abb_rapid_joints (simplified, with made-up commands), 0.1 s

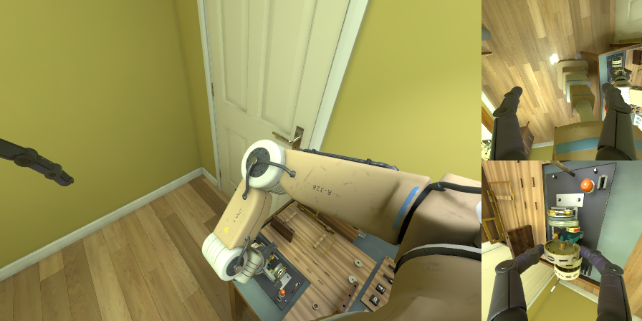R joints 77 -6 -141 95 -72 -20 98, 290 -250 72, 16 -46 -87, -16 86 -48, 52, tips 0 -34 146, 0 34 146. L joints 148 3 -132 80 -67 62 -113, 401 161 530, 0 0 -100, 0 -100 0, 126, tips 0 75 146, 0 -74 147. Torso joints 668. Base. Head -30 40. Camera 90 -42 739, 66 -38 -65, -50 -87 0
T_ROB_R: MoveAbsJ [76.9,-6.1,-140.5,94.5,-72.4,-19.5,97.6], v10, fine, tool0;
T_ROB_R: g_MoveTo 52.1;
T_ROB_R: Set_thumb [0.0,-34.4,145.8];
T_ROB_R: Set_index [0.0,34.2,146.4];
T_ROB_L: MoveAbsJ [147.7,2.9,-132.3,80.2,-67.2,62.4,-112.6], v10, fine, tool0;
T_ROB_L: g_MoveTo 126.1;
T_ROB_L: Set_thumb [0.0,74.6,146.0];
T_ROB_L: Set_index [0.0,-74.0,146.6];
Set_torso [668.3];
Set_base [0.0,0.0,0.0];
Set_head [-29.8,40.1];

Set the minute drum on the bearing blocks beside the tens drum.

T_ROB_R: MoveAbsJ [76.8,-5.9,-140.1,89.9,-71.1,-14.8,90.9], v200, fine, tool0;
T_ROB_R: g_MoveTo 37.6;
T_ROB_R: Set_thumb [0.0,-19.9,142.9];
T_ROB_R: Set_index [0.0,13.3,141.5];
T_ROB_L: MoveAbsJ [147.7,3.0,-132.2,80.3,-67.2,62.4,-112.5], v10, fine, tool0;
Set_base [0.1,0.1,0.0];
Set_head [-29.7,40.1];
